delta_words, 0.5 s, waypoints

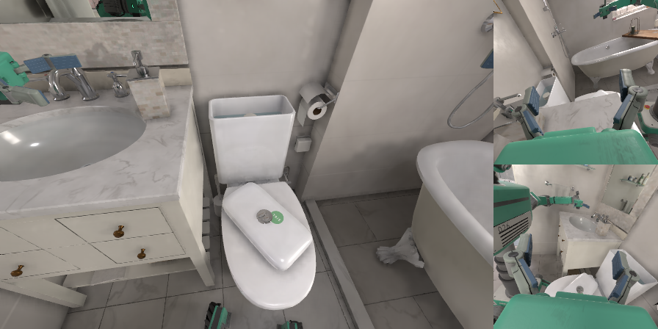R 317 79 217, -99 7 13, 13 2 99, 116. L -325 136 352, 98 7 16, 15 9 -98, 116. Base. Camera 1219, 1 71 70, 100 -1 0

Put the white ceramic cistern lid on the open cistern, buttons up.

R right 4 down 1 away 1 tipaway 0 L right 4 up 1 away 1 tipaway 0 B556377617
